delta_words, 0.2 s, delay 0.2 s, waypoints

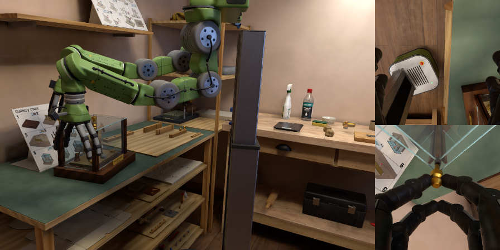R -533 268 1228, -29 95 -14, 50 2 -87, 8, tips 19 -13 146, 18 11 146, -18 5 145, -18 -6 145. L -339 311 925, 0 100 0, -87 0 49, 126, tips 18 74 147, 18 -74 147, -18 -74 147, -18 74 147. Base. Camera 1356, 1 23 97, 100 -4 0

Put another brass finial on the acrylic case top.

R down 10 tipnear 1 tipright 1 close 8t500511495i500484493m500485492r500515492 L away 1 tipaway 0 B500500500
